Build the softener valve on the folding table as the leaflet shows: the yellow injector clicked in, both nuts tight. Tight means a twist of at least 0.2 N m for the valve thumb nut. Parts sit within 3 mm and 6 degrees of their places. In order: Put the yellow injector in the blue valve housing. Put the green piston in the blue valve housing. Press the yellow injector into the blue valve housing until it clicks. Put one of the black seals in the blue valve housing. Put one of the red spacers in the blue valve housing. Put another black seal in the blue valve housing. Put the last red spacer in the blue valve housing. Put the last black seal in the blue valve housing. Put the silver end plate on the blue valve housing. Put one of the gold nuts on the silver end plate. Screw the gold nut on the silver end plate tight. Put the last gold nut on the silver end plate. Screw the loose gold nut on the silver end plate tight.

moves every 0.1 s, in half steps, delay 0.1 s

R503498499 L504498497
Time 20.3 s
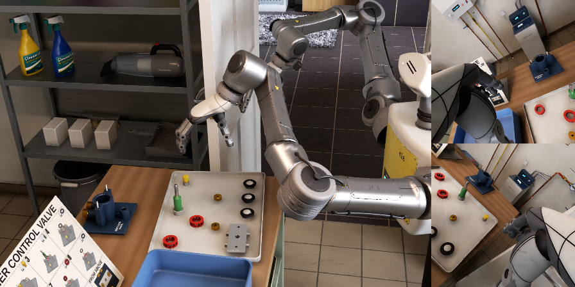C530 R529710677500600500400500492104t509490633i525612635m507613635r489613631e624659732 L486686578500600500600500508103t509510633i525388635m507387635r489387631e541678507

hold
Rr500489501
Rr499455493
Ri501500500r499436468
Rr500445443
Rr501474448
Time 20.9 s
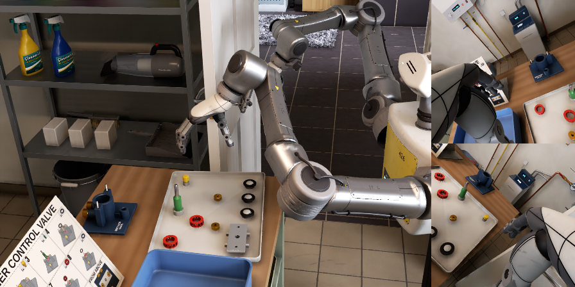C530 R529710677500600500400500492104t509490633i525612635m507613635r488569624e624659732 L486686578500600500600500508103t509510633i525388635m507387635r489387631e541678507

hold
hold
hold
R504496497 L503496499
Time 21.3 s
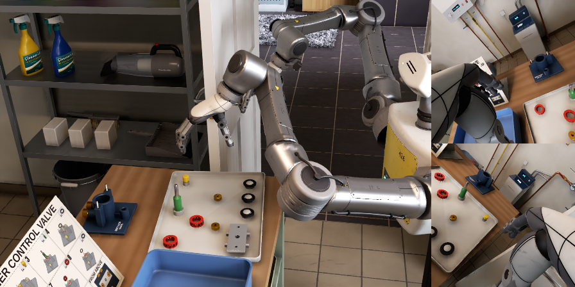C530 R529710677500600500400500492104t509490633i526612635m507613635r489543572e624659732 L486686578500600500600500508103t509510633i525388635m507387635r489387631e541678507

R504490497e495494502 L503490499e499494502
R504480500e496484503 L504480497e499484502
R504470500e496474503 L502470496e499474502
R504462497e495466502 L502462496e499466502
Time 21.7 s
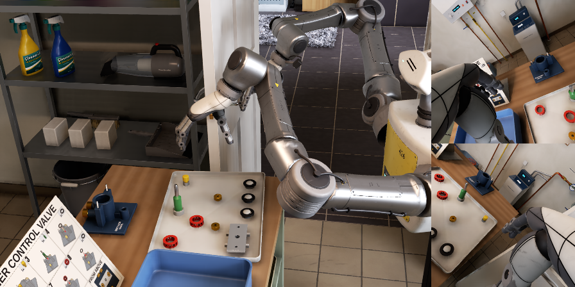C530 R529708677500600500400500492104t509490633i526612635m507613635r489543572e624657732 L486683578500600500600500508103t509510633i525388635m507387635r489387631e541676507

R503454499e495462502 L503454499e499458502
R503446499e495460502 L503448499e500454504
R503446499e495462502 L504446497e500454504
R503450499e494462504 L504450497e500456504
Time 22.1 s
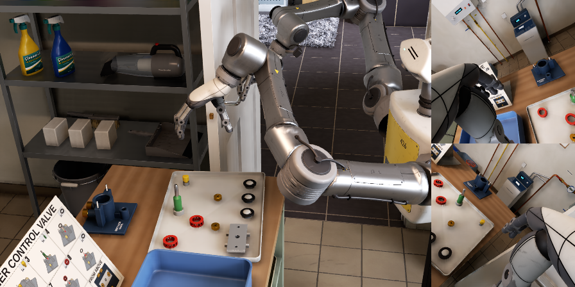C530 R529698677500600500400500492104t509490633i526612635m507613635r489543572e624649732 L486674578500600500600500508103t509510633i525388635m507387635r489387631e542668507

R504456497e494462504 L504456497e499458502
R504456497e495460502 L503458499e499460502
R504458497e495462502 L502458496e499462502
R504458500e495462502 L504458497e499462502
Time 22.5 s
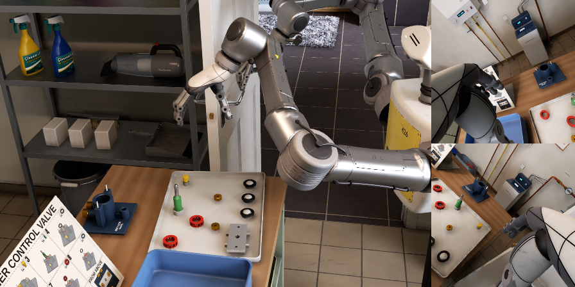C530 R529689677500600500400500492104t509490633i526612635m507613635r489543572e624640732 L486665578500600500600500508103t509510633i525388635m507387635r489387631e542659508

R504458500e495462502 L504456497e499460502
R503456499e495460502 L503456499e499460502
R504454497e494462504 L503454499e498458504
R504454497e494460504 L504456497e499458502
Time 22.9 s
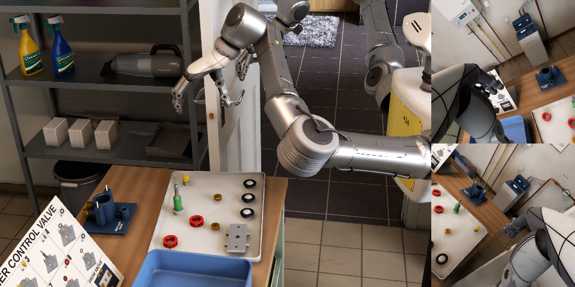C530 R529681677500600500400500492104t509490633i526612635m507613635r489543572e624632732 L486656578500600500600500508103t509510633i525388635m507387635r489387631e542650508

R503454499e495460502 L504454497e499458502
R504458500e495460502 L502458496e499460502
R505456498e495460502 L504456497e499458502
R504454497e495460502 L504454497e499458502
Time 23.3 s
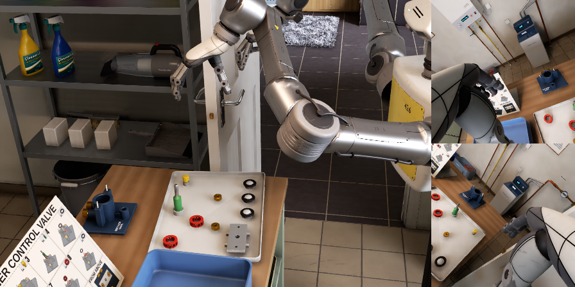C530 R529672677500600500400500492104t509490633i526612635m507613635r489543572e624623732 L486647578500600500600500508103t509510633i525388635m507387635r489387631e542641508

R503454499e495462502 L504454497e498458504
R503458499e494464504 L504458497e498462504
R503460499e494462504 L503460499e499462502
R505454498e494460504 L503456499e499458502
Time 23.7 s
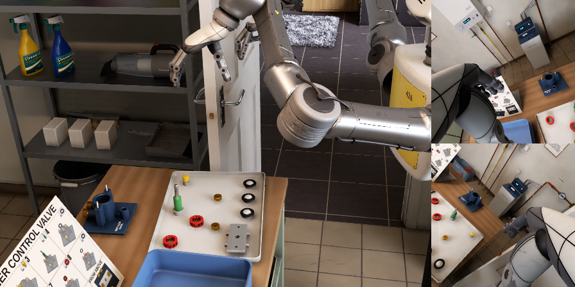C530 R529663677500600500400500492104t509490633i526612635m507613635r489543572e624614732 L486638578500600500600500508103t509510633i525388635m507387635r489387631e542632508

R505452498e495458502 L504454497e499456502
R505452498e495460502 L504452495e499458502
R504458497e495462502 L504456497e499460502
R503458499e494464504 L502458496e498462504
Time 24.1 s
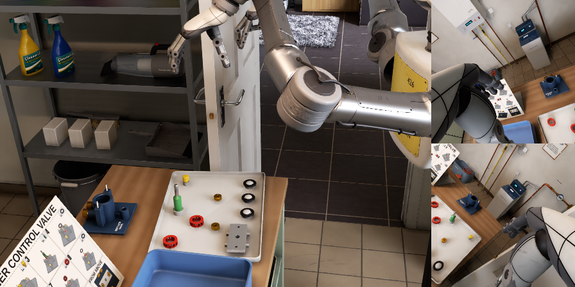C530 R529654677500600500400500492104t509490633i526612635m507613635r489543572e624605732 L486629578500600500600500508103t509510633i525388635m507387635r489387631e542623508

R503458499e494462504 L501458498e499462502
R503454499e494460504 L504456497e499458502
R505458498e495460502 L504458497e499458502
R505462498e495462502 L504462497e498464499
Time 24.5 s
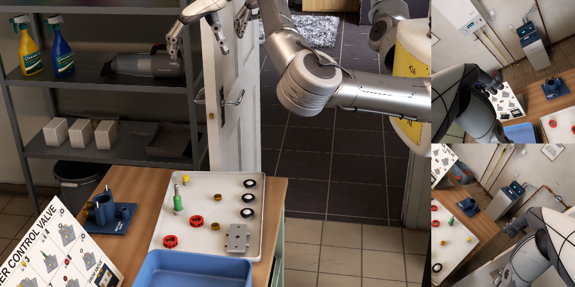C530 R529645677500600500400500492104t509490633i526612635m507613635r489543572e624596732 L486621578500600500600500508103t509510633i525388635m507387635r489387631e542615508

R505472498e494466504 L504472497e497472501
R503482499e492480503 L504482497e497482501
hold
hold
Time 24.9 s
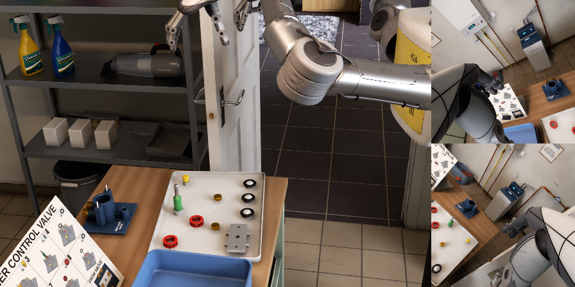C530 R529641677500600500400500492104t509490633i526612635m507613635r489543572e624589732 L486616578500600500600500508103t509510633i525388635m507387635r489387631e541608507

hold
hold
hold
R505496498 B500500503
B501501511
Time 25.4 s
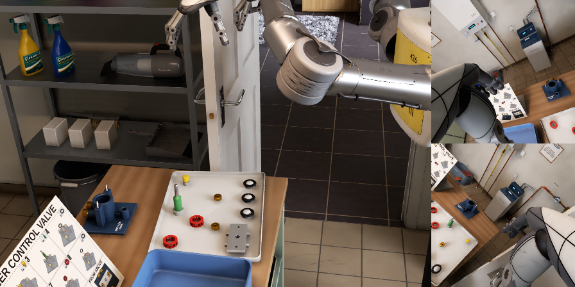C530 R529641677500600500400500492104t509490633i526612635m507613635r489543572e624589732 L486616578500600500600500508103t509510633i525388635m507387635r489387631e541608507

B501502523
B502503536
B503504549
B504505559
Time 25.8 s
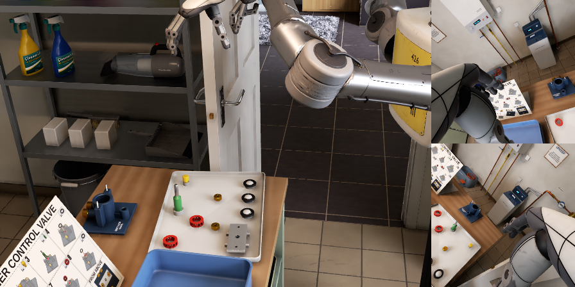C530 R524641670500600499401500486104t509490633i526612635m507613635r489543572e615589729 L487616568500600500599500514103t509510633i525388635m507387635r489387631e546608500

B504506567
B504506574
B504506578
B504507581
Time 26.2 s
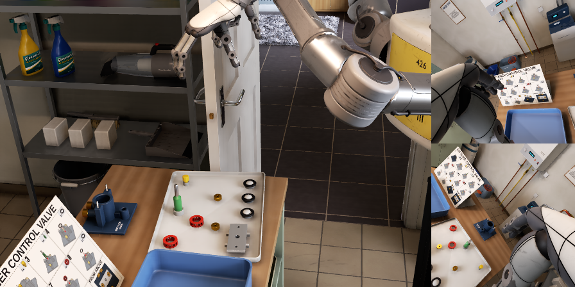C530 R510641643500600500405500468104t509490633i526612635m507613635r489543572e589589719 L492616536500600500595500532103t509510633i525388635m507387635r489387631e564608480

B505507582
B505507580
B504506576
B503506569
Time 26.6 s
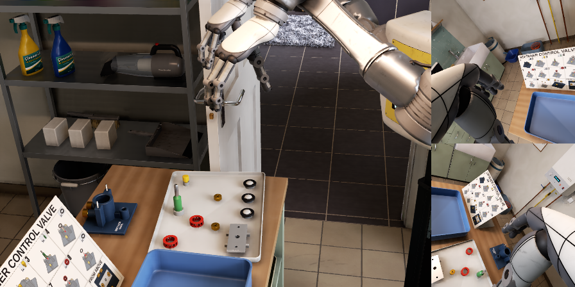C530 R501641607500600500415500447104t509490633i526612635m507613635r489543572e561589699 L508616499500600500585500553103t509510633i525388635m507387635r489387631e590608461

B503505561
B503504550
B503503539
B502502527
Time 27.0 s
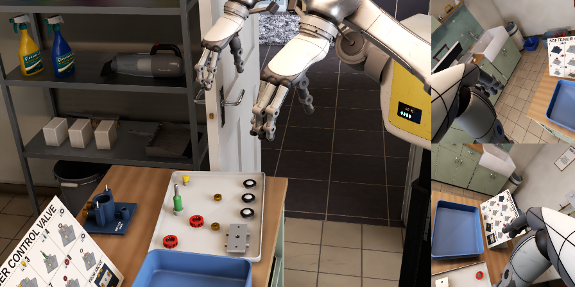C530 R500640578500600500426500433104t509490633i526612635m507613635r489543572e543589680 L526616473500600500574500567103t509510633i525388635m507387635r489387631e613608451

B501501514
hold
hold
hold
